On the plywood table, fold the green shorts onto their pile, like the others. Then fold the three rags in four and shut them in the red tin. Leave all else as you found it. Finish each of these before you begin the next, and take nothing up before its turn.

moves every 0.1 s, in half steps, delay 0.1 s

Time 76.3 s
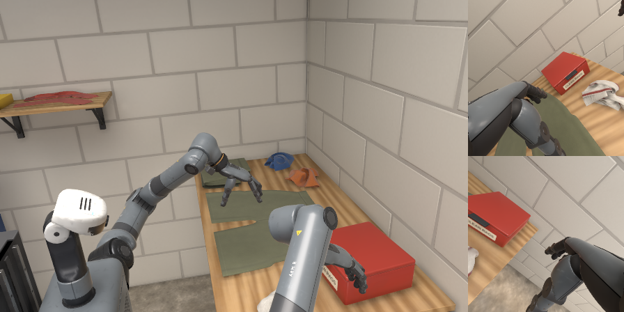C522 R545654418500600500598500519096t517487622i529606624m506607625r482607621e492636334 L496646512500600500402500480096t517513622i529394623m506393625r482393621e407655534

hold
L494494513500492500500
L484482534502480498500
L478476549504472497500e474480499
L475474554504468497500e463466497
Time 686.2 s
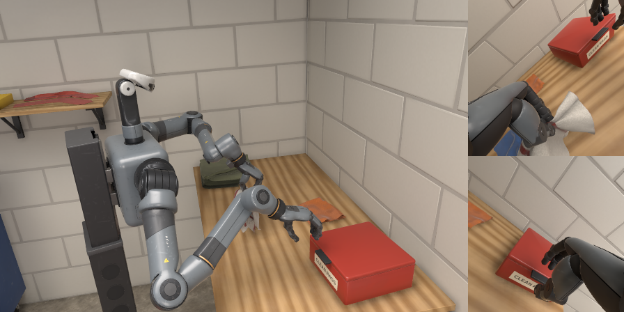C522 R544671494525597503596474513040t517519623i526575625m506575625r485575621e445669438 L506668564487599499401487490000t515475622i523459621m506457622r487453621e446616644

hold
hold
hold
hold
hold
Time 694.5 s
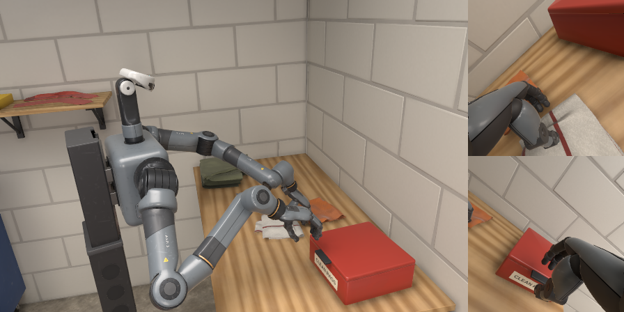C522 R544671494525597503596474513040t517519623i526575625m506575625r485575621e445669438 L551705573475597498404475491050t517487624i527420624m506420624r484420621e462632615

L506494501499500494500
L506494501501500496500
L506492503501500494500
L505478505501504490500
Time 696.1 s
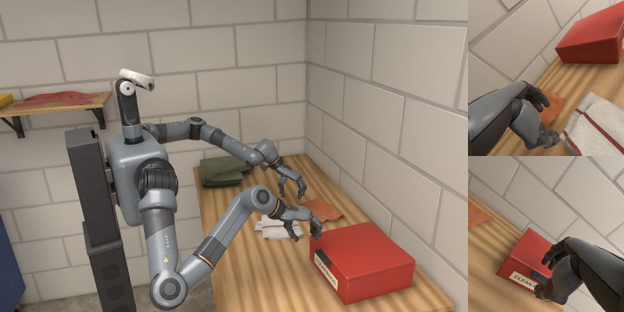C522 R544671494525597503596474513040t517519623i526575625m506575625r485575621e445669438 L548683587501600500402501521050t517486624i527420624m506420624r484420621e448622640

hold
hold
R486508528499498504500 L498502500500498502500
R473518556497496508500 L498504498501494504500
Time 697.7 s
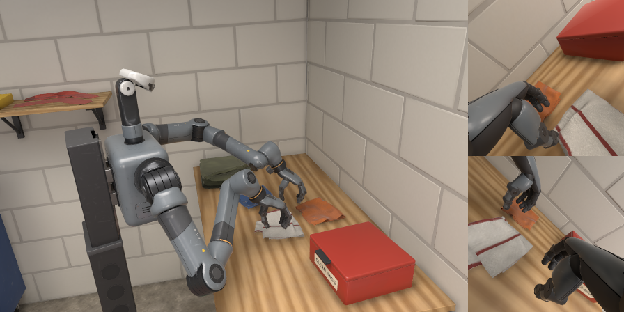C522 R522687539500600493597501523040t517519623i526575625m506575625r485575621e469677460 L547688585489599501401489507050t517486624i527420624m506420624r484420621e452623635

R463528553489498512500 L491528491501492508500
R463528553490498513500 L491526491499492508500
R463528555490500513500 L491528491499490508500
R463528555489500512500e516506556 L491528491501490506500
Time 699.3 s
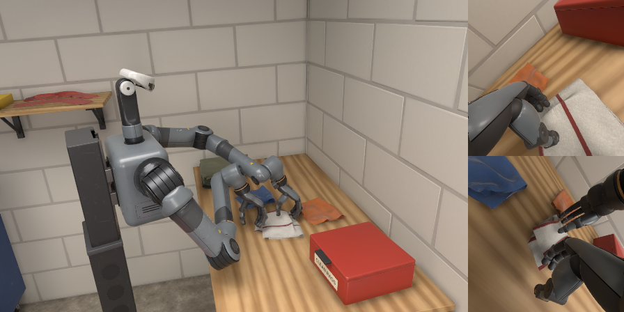C522 R503702566480594474594526522040t517519623i526575625m506575625r485575621e479679488 L542702581475597498404475491050t517486624i527420624m506420624r484420621e456630629

R503518494 L500514500
R501518496 L500512500
R502514498 L500510500
R502510498 L498510500
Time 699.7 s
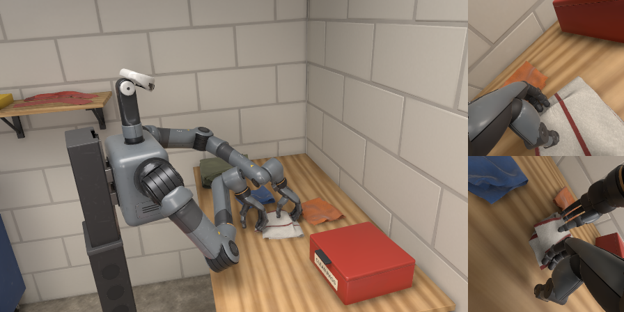C522 R504706565480594474594526522040t517519623i526575625m506575625r485575621e478679486 L542705581475597498404475491050t517486624i527420624m506420624r484420621e456631628

R500508498 L498510500
R500508500 L500508500
R500506500 L500506500
hold
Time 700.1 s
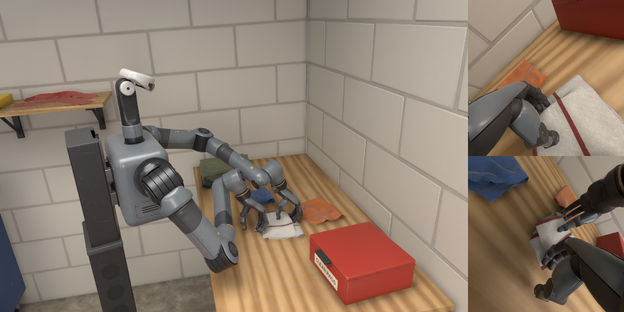C522 R504707565481595474594525522040t517519623i526574624m506575625r485575621e477679486 L542707581475597498404475491050t517486624i527420624m506420624r484420621e456632628

hold
R499504494
R500504486 Lm500500501
R502504482
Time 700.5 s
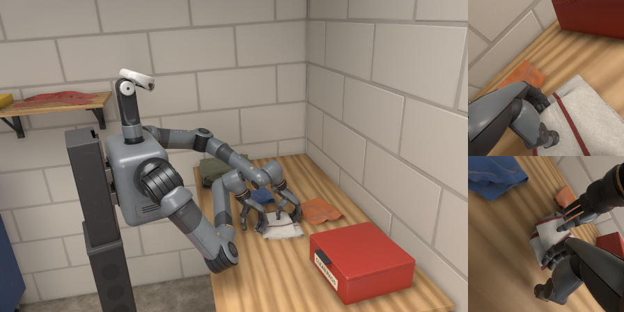C522 R504707564481595474594525522040t517519623i526574624m506575625r485575621e477679484 L542707581476597498403476491050t517486624i527420624m506420624r484420621e456632628

R504504481i500502501
R504504481 Li500499501
R502504482i500503501
R502504482
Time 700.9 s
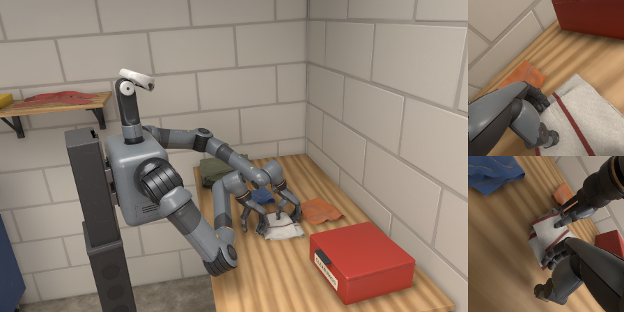C522 R505707560481595474594525522040t517518623i526574625m506575625r485575621e477679481 L542707581476597498403476491050t517486624i527420625m506420625r484420621e456632628

R502504482 Li500499500
R504504481i500503500
R504504483i500503500
R504504483 Lm500499500r500499500
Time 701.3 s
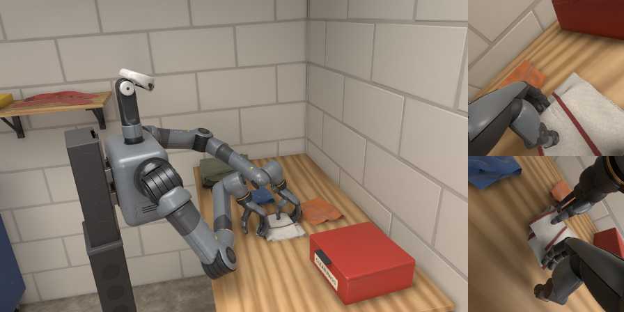C522 R505707557481595474594525522040t517518623i526574625m506575625r485575621e476679478 L542707581476597498403476491050t517486624i527420625m506420625r484420621e456632628

R504504481i500503500 L500502500
R504504481
R504504481
R504504483
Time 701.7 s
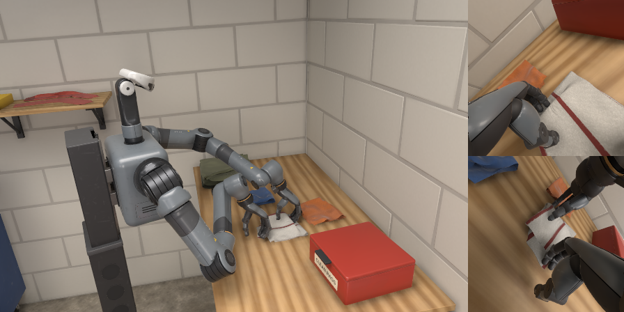C522 R506707554481595474594525522041t517518623i526576624m506575625r485575621e475679475 L542707581476597498403476491050t517486624i527420625m506420625r484420621e456632628

R504504483i500502501 Li500499499m500499499
hold
hold
hold
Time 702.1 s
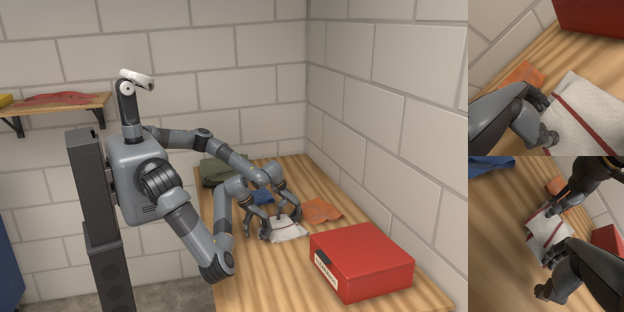C522 R506707552481595474594525522040t517518623i526575625m506575625r485575621e475679473 L542707581475597498404475491050t517486624i527420624m506419625r484420621e456632628

Lm500500501
Ri500502500
L502502500
L502504500502502500500i500500501
L500506498504502499500e502494498
hold
Ri500501500 L500508500502500500500
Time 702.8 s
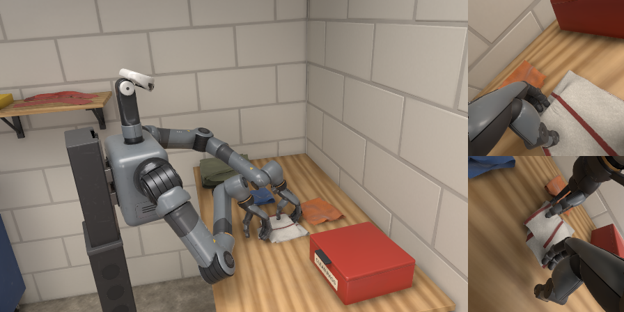C522 R506707552481595474594525522041t517518623i526576625m506575625r485575621e475679473 L542707581476597500403477491050t517486624i526421625m506420625r484420621e456631627

L500508500
Li500498500
Li500497500
R501504496
R505504491i500500501
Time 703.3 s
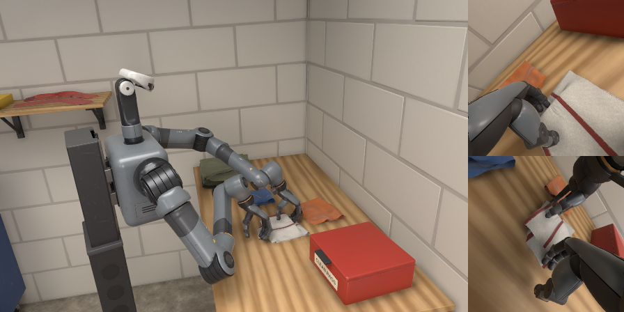C522 R506707551481595474594525522041t517518623i526576624m506575625r485575621e475679473 L542707581477597500403477491049t517486624i526421625m506420625r484420621e456631627

R509504489
R510504487 Li500497501
R510506487 Li500496501
R510506487i500502500
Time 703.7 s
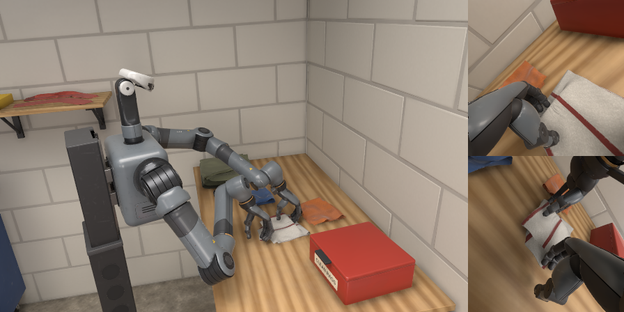C522 R508707549481595474594525522039t517518623i526573625m506575625r485575621e474678471 L542707581477597500403477491049t517486624i526421625m506420625r484420621e456631628

R511504488i500503500
R511504488e505494489
R513504490i500504500e507492491 Li500496500
R513504492
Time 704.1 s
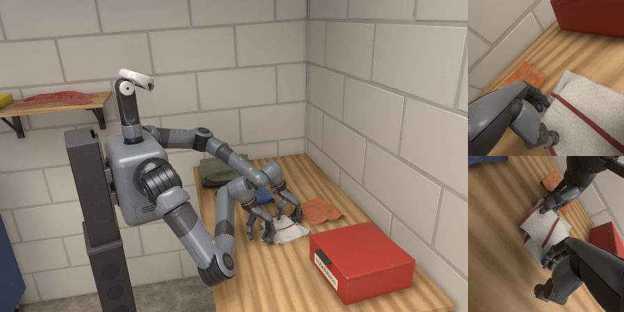C522 R510707547481595474594525522040t517518623i526573625m506575625r485575621e475677469 L542707581477597500403477491049t517486624i526421625m506420625r484420621e456631628

R513504492 Li500495500
R513504492i500504500
R511504492
R508504497i500504501
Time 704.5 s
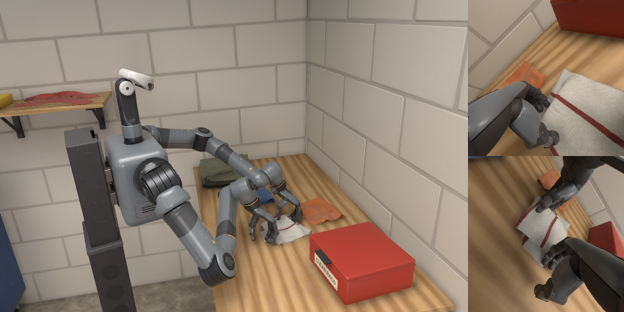C522 R512707546481595474594525522040t517518623i526575624m506575625r485575621e475676468 L542707581477597500403477491050t517486624i526421625m506420625r484420621e456631628

hold
hold
R502492500t500499501i501506501m500501500r500501500 Li501495500
R502482498t500495500i501510500m500505500r500505500
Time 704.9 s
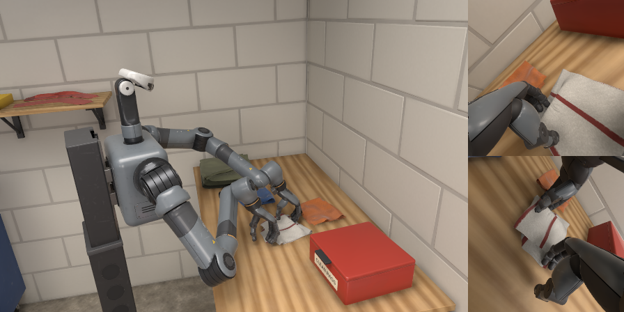C522 R513707545480595474594526522042t517518623i526577625m506575625r485575621e476676468 L542707581477597500403477491050t517486624i526421625m506420625r484420621e456631628

R502476500
R502478502500502498500i500501499 Li501494500
R514486502501512492500i500497500
R524498501502524484500
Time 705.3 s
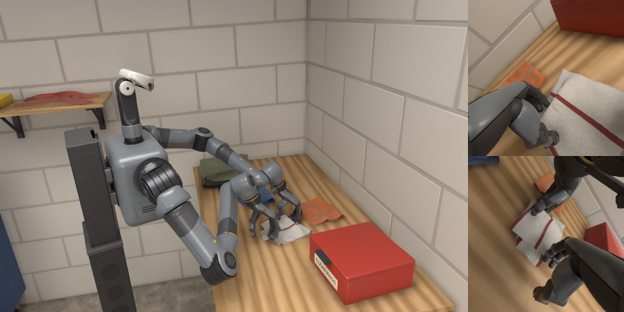C522 R514702545482595475596523518051t517514623i527582625m506580625r484580621e477676469 L542707581477597500403477491050t517486624i527420624m506420625r484420621e456631628

R530504500503530479500
R530504500503530477500
R531506502503530477500
R531506502503530477500
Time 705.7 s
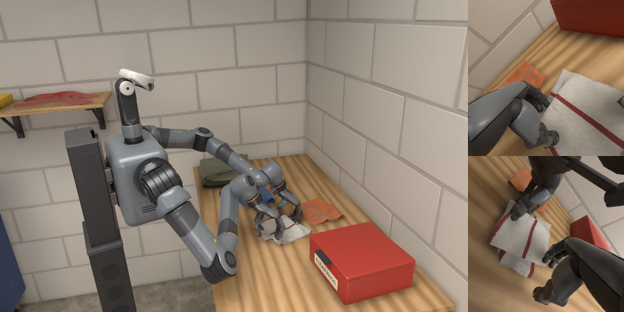C522 R520703546493598480600507497050t517514623i527580625m506580625r484580621e476677472 L542707581477597500403477491050t517486624i527420624m506420625r484420621e456631628

R531504502501530478500
R529506502501528480500
R518512502502516488500
R506518499e502498498
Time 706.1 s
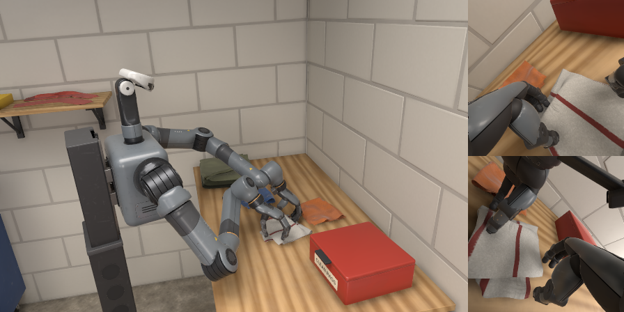C522 R526704546503598482597493478050t517514623i527580625m506580625r484580621e476678475 L542707581477597500403477491050t517486624i527420624m506420625r484420621e456631628

R502520498 Li501494501m500500499
R502518500
R502514502
R500512502
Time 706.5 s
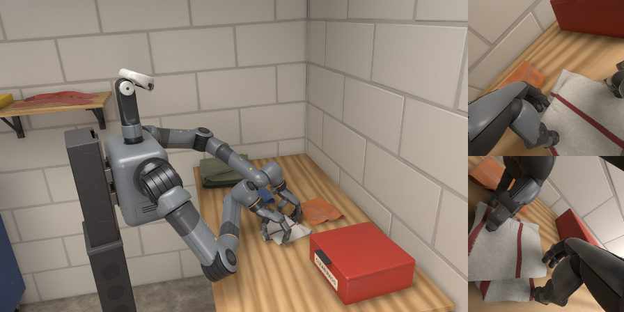C522 R526708546503598482597493478050t517514623i527580625m506580625r484580621e476678474 L542707581477597500403477491050t517486624i527420625m506420624r484420621e456631628

R500512500 Lm500500501
R502510500
R502508500
hold
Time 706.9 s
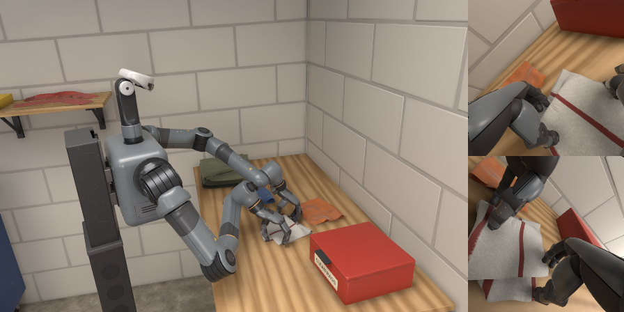C522 R526709546503598482597493478050t516514623i527580625m506580625r484580621e476678474 L542707581477597500403477491050t517486624i527420625m506420625r484420621e456631628

Rt501500501
hold
Rt501497501i500503500m500503500r500503500
R502506498499502504500t501495501i500504500 L501506504492500501500i501494500
R502504498501502508500i500503500m500503500r500503500 L501504506482502500500
R500502500501502508500t501494500 L499504508476502499500
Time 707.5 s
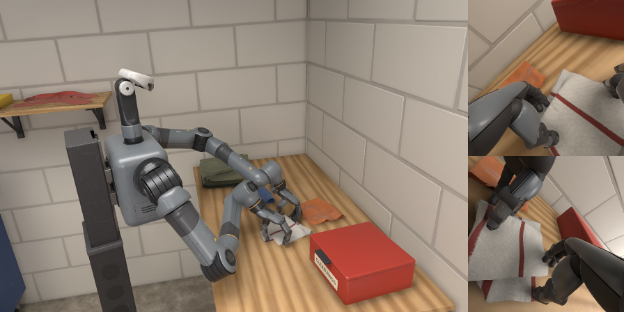C522 R526709546500598483597496477055t517511624i527582625m506583625r484583621e476679475 L542707581478597494403477493051t517486624i527418625m506420625r484420621e454632630

R498500502501502508500 L499502506478500499500i500497500
R498500502501508506500m500499500r500499500 L501502504486500500500
R499500504500514502500t500506500i500496500m500498500r501494500 L500502502t500499500i500497500r500502500
R499502506500516502500t500514499i499492499m500496499 L500502500498500500500t500493500i500502500m500502500r500504500
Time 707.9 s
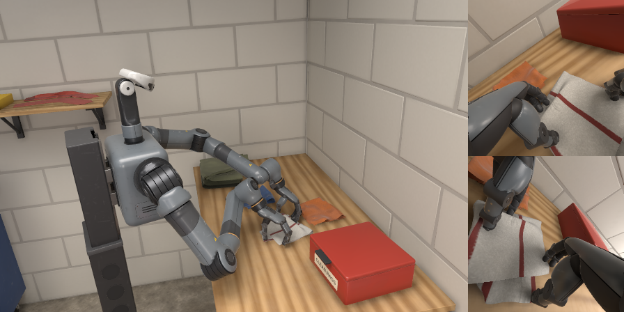C522 R526709546495599484596500471058t517508624i527583625m506582625r484582621e476679478 L542707581478596484403477496052t517486624i527415625m506421624r484420621e452634633

R499502506500514500500t499500500i500499500m500499500r500501500 Lt500488499i500506500m500503500
R499504504497510496500t499497500i500502500m500502500r500505500 Lt501486498i499508499m500504499
R498506502497504494500i500505500 Lt501491498i499507499m500504499r500503500
R498508500497500492500 Lt500497500m500504500r500505500
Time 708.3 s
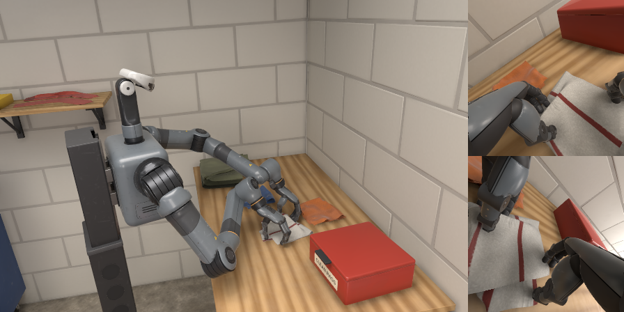C522 R526709548496598483593497464055t516511624i527581625m506583624r484583621e475680481 L542707581478596483403477496033t518473622i526422624m506425624r485424621e452634633

R500508498497500492500i500504500 Lt500501500r500505500
R500508498 Lt499503501m500502501r500504500
Ri500500501 Lm500502500r500503500
Rt501500500i500499500
Ri500498500 Lr500502500
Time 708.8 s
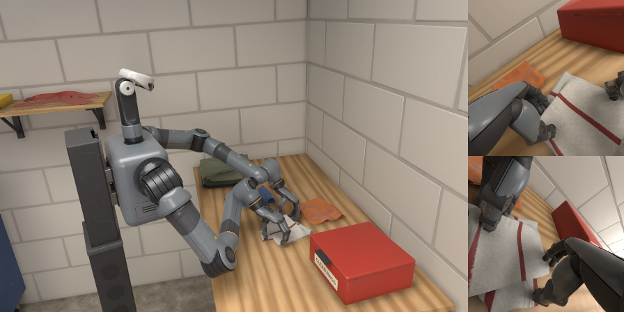C522 R526709548499598482593494464057t516510624i527584625m506583624r484584621e475680481 L542707581478596483403477496033t517475623i526424624m506428624r485430621e452634633

Rt502500500 Lt500501500m500501500
hold
hold
Rt502500500 L502502500t500501500
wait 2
Rt503500500
hold
R502508498498496498500t501506500i499494500m500494500r500495500
R503508496498494498500t501512500i499489500m500489500r501489500
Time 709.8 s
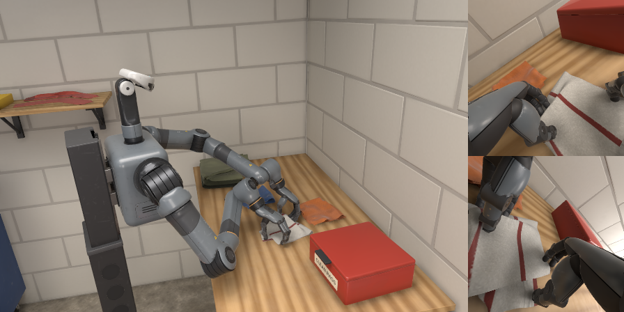C522 R526709548499598482594494465056t517510623i527582625m506582624r484583621e475680480 L542707581478596483403477496034t517477623i526424624m506429624r485431621e452634633

R505508493500490498500i499488500m500488500r501488500
R507508493500488498500t501512500i499493500m500495500r501493500
R507508491498486498500t501509500i499494500m500495500r500494500
R507508493498484498500t501506499i500495499m500498499r501494500
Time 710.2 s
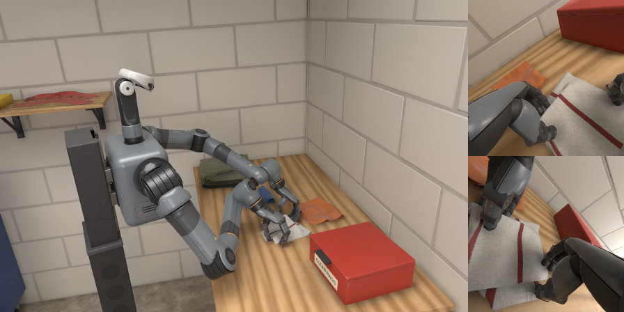C522 R527709547502598482596493473034t516521623i526571625m506572625r485571621e476679477 L542707581478596483403477496034t517477623i526424624m506429624r485431621e452634633

R507508493498482498500t502521495i499486497m500492498r501493500
R507508491500480498500t504534488i498479493m500488496r501494500e508488467
R505506491500480498500i498481494m500489497e507486465
R505504493500478498500t502514495i499489497m500492499r500495500
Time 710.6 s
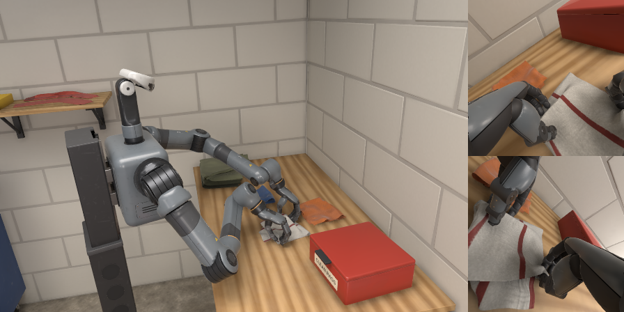C522 R528710545505598482599492486001t518542618i525558621m506562622r486564621e477677471 L542707581478596483403477496033t517477623i526424624m506429624r485431621e452634633

R505502493500476498500t500504499i500494499m500496500r500495500
R505502493500472498500t500499501i500497500m500497500r501494500
R503502496500476500500t499496502i500498500m500497500r500495500
Rt499495503i500499501m500498501r500496500
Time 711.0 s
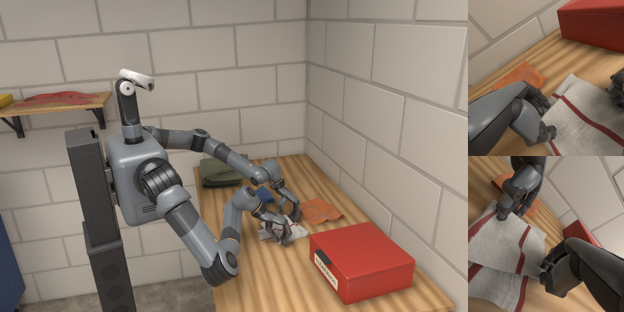C522 R529709544510598483599491504002t518540620i524557622m506559623r487557621e477674464 L542707581478596483403477496033t517477623i526424624m506429624r485431621e452634633

R502504498t499494502i500500501
Rt500495502r500498500
Ri500501501r500498500
R500504498t500497501i500502501
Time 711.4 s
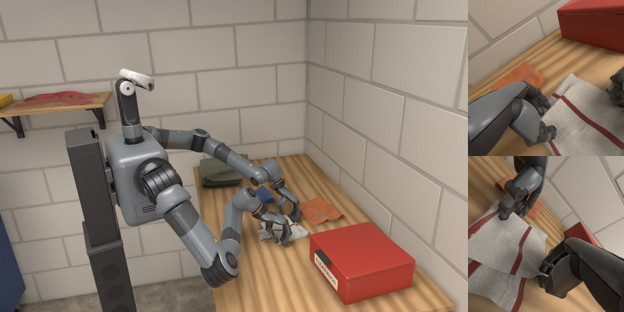C522 R530709544510598484599491505006t517535622i524556623m506558624r487554621e477674463 L542707581478596483403477496033t517477623i526424624m506429624r485431621e452634633

Rt499493502i501511502m500508501r499508499
Rt499488502i502517502m500511501r499515500
Rt499487501i502518501r499513500
Rt500487501i501513500r499508500
Rt500488501i501507500m500501500
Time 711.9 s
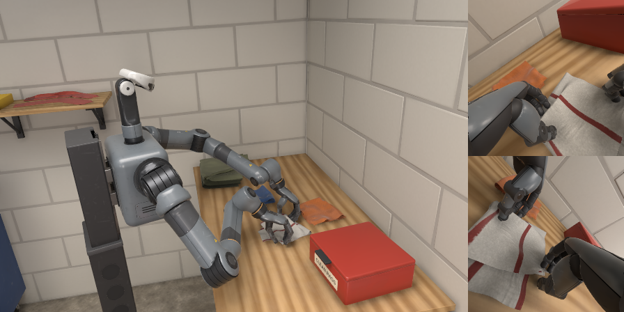C522 R530709544510598484599491505025t516528623i526572625m506568625r486567621e477674464 L542707581478596483403477496033t517477623i526424624m506429624r485431621e452634633

hold
Rt500500501i500499500m500496500r500496500
Rt500502501i500496500m500495500 L500494500
Rt500503501i500495500m500495500r500495500 L500488500
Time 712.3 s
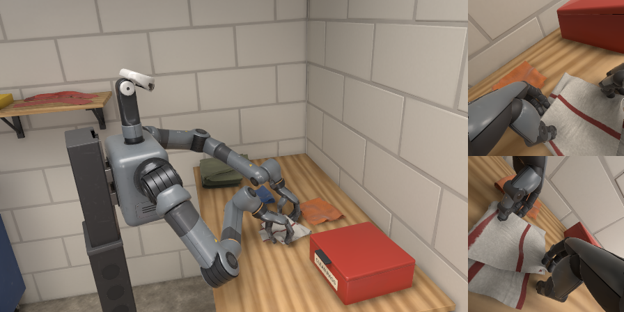C522 R530709544510598483599491505029t516526623i526575625m506567625r486567621e477674464 L542707581478596483403477496033t517477623i526424624m506429624r485431621e452634633

R500506498t501503500i500495500m500494500r500495500 L502486500
Rt501504500i500495500m500494500r500495500 L502486500t500509501i500497501m500492501r499490500
Rt501505500i500495500m500494500r500495500 L500484500t500510501i500496501m500491501r499489500
Ri500495500m500494500r500495500 L500482500m500492500
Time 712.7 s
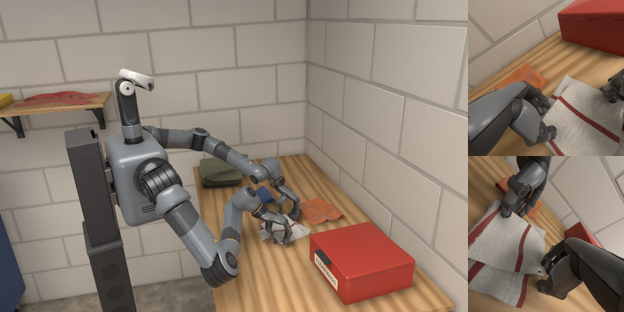C522 R529709544509598484600491505020t516528624i526569625m506560625r486561621e477674464 L542704581478596483403477496040t517481624i526422625m506425625r485426621e452632634

Rt501506500i500495500m500494500r500495500 L500480500t500504500
R502502498t501506500i500495500m500494500r500495500 L500480502502502500500
R502494498t501507500i500495500m500494500r500495500 L491478511505506493500e491480519
R502482500t500506500i499495500m500494500r500495500 L480474519508510487500
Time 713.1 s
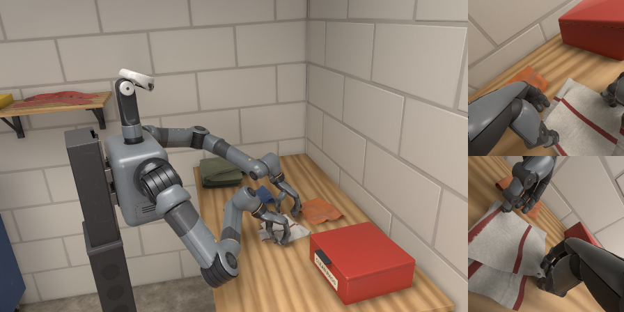C522 R529709544509598483600492505008t517534624i525563625m506553625r487555621e477674463 L542700582479597485402478497050t517486624i527420625m506420624r484420621e451629636

R498474500t500506500i499494500r500495500 L473472522508510485500
R496472501t500506500i499494500r500495500 L471474522508510485500
R500474500t500507499i499494499m500498499 L473474522510512485500
R502476500t500507499i499494500 L475474522510512485500
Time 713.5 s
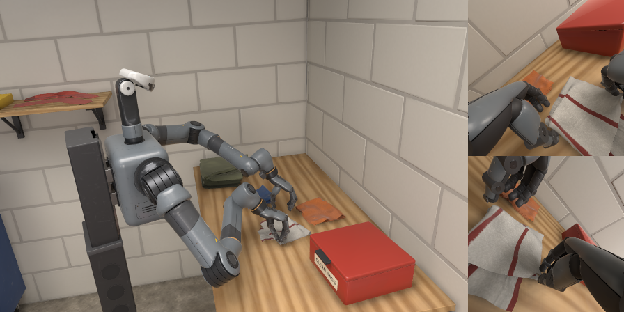C522 R529704544510598483599491505000t517539624i524557625m506549626r487549621e478673464 L537694587490599492401490503050t517487624i527420625m506420624r484420621e444626644

R500474500t500506499i499495500 L475474522510512485500
R498476500t500503499i500499500m500502499r500504500 L477478521508510487500
R500486500t500501499 L483488512505506493500
Rr500503500
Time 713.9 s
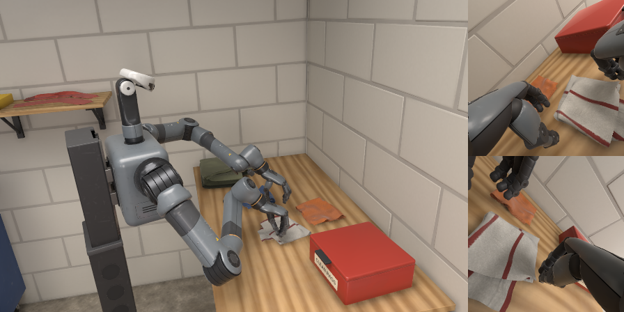C522 R529699544510598483599491505000t517541624i524553625m506551625r487549621e479673464 L532689591500600500401500511050t517487624i527420625m506420624r484420621e437625650

Rt501510496i500495497m500497498
Rt502516494i499491496m500495497
Rt502513495i499493497m500496498
Rt501506498i500497499m500498499
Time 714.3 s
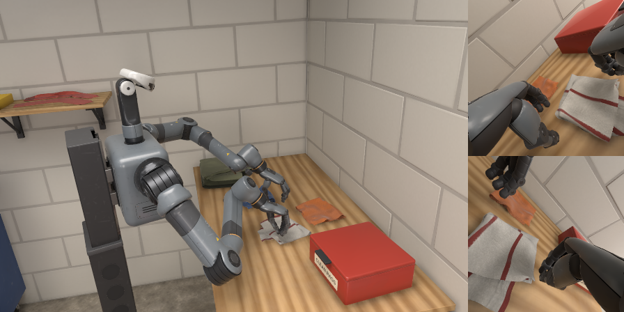C522 R530699544509598483599491505000t516544623i524553624m506551624r487551621e479673464 L532689591500600500401500511050t517487624i527420625m506420624r484420621e437624650

R498498500500498500500t501502499i500499500m500501500r500501500 L498502498500504498500t500496500i500504500m500504500r500504500
R498498498502492502500t500492501i501507501m500509501r499510501 L491508493498516498500t500492499i500504499m500502500
R497498496504488503500t500479501i502518501m500520501r498518501 L484512488498526498500t500498500i500502500m500501500r500501500
R497498496505486505500t500475501i502521500m500523500r498520500e499488474 L482514486498528498500t500496500i500503500m500501500r500501500
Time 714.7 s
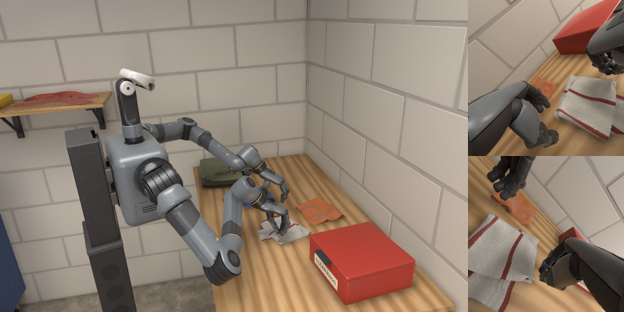C522 R529698544509598485599492509000t517540623i524557625m506556625r487557622e479672462 L531690591501600499402501519042t517482623i526424625m506422624r485423621e436625651

R497498496505486505500i502517499 L482514486497528496500t500501500i500501500m500502500
R497498496504486503500t500490499m500509499r499510499 L482514486497530496500i500501500
R496498497504486503500t500496499 L482514486498530498500i500499500e497486504
R496496497504486503500i500501500 L482514486498528498500e500486502
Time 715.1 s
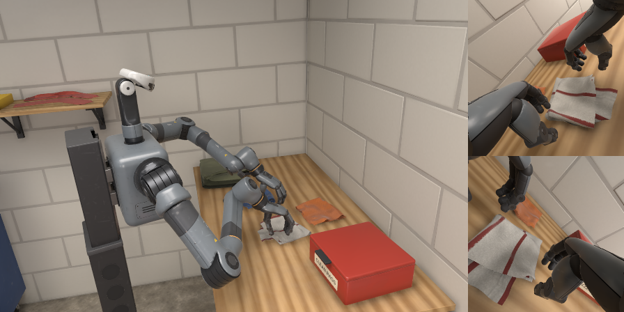C522 R529698543507599489598495519042t517518624i526576624m506576625r485575621e478670457 L527693587503600497409503540041t517482623i526425625m506424624r485424621e434623652

R497498494505486505500 L482514486498528498500e500484502
R497498496505486505500 L482514486498528498500e504484499
R497498496505486505500 L484514486498528498500e502488500
R496496497506486503500 L484514486498530498500e506488497
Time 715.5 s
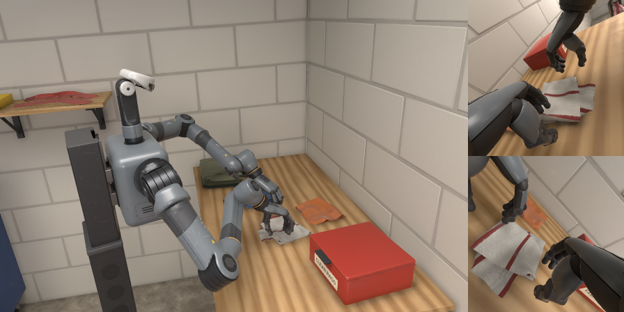C522 R528698543505600493596498529044t517517623i526577624m506577624r485577621e477667453 L523696584503600495419505559042t517482623i526424625m506424624r485424621e434620652

R497496496506486503500 L482514484497530496500e511482494
R497498496505486505500 L482514484497528496500e509488495
R497498496505486505500 L482514486498528498500
R497498496504486503500 L484514488498530498500
